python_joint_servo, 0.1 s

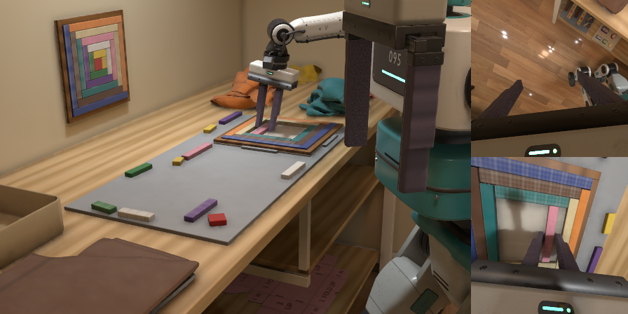R joints 81 120 -86 117 -94 76 -54, 246 -581 34, 13 -10 -99, 78 -61 17, 30. L joints -4 125 21 89 126 -104 11, 369 450 301, 0 0 -100, 0 -100 0, 128. Torso joints 272. Base. Camera 620 998 507, -17 -93 -33, -98 19 -2
right.servo_j([1.407, 2.093, -1.506, 2.044, -1.634, 1.327, -0.940])
right.gripper.move(0.030)
left.servo_j([-0.078, 2.182, 0.371, 1.551, 2.194, -1.807, 0.199])
left.gripper.move(0.128)
torso.move(0.272)
base.move(0.000, 0.000, 0.000)

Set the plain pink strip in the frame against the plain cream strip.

right.servo_j([1.416, 2.157, -1.532, 2.122, -1.705, 1.244, -0.908])
